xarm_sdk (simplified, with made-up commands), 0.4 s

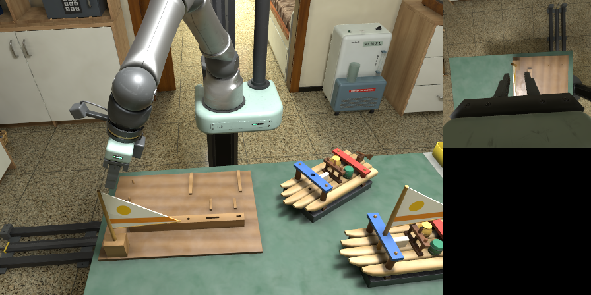R 605 -280 266, 2 -38 -92, -100 -3 -1, 32. Camera 1148 -72 780, -77 4 -64, 7 100 -3
arm.set_servo_cartesian([604.8, -279.5, 266.5, -179.6, -22.6, -88.7])
arm.set_gripper_position(246)

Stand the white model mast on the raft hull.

arm.set_servo_cartesian([613.3, -317.2, 260.7, -179.9, -22.9, -97.9])
